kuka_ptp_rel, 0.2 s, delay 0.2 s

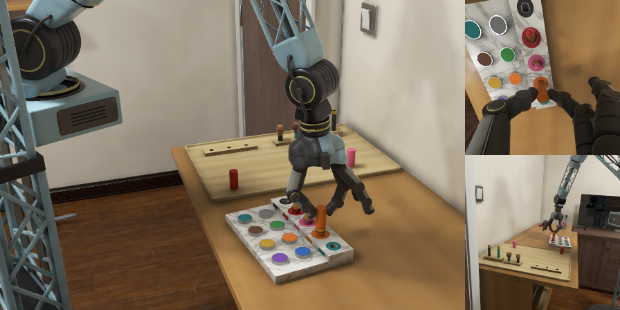R joints 50 42 -8 113 20 22 -44, 411 -512 96, 7 -4 -100, 87 -49 8, 15, tips 0 -20 175, 30 95 176, 0 18 177, -30 95 176. Torso joints 609. Camera -374 -1220 690, 56 72 -41, 78 -63 -4

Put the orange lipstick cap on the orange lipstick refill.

PTP_REL {A1 0.85, A2 0.50, A3 0.96, A4 0.48, A5 0.37, A6 -1.84, A7 -0.65}
GRIP(0.0)
SET_thumb({thumb_x 0.0, thumb_y 1.2, thumb_z 0.3})
SET_middle({middle_x 0.0, middle_y -1.4, middle_z -1.6})
